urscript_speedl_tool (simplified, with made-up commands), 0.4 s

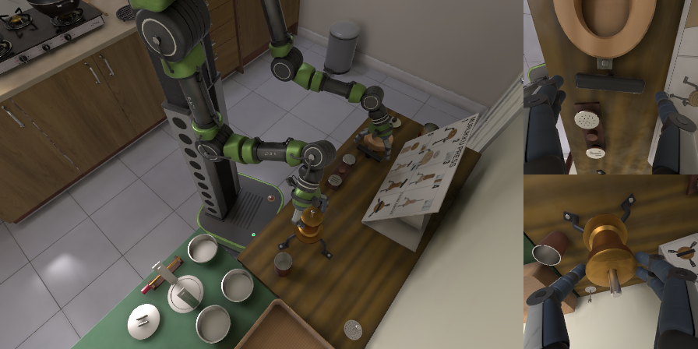R 129 840 402, 23 97 -10, 74 -10 66, 67, tips 0 -42 145, 12 41 147, -12 42 146. L 430 968 774, 0 100 0, 71 0 -70, 126, tips 0 74 145, 12 -73 147, -12 -73 147. Base. Camera 1901, -3 83 56, 100 3 0

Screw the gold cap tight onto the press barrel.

right: speedl(in_tool([-0.003, -0.001, 0.001, -0.39, 0.18, -1.68]), a=5)
right: rq_move(97)
right: set_thumb([0.000, -0.012, 0.000])
right: set_index([0.000, 0.012, 0.000])
right: set_middle([0.000, 0.010, 0.000])
left: speedl(in_tool([0.000, 0.000, 0.000, 0.00, 0.00, 0.00]), a=5)
left: rq_move(0)
left: set_thumb([0.000, 0.000, 0.000])
left: set_index([0.000, 0.000, 0.000])
left: set_middle([0.000, 0.000, 0.000])
set_base([0.000, 0.000, 0.000])
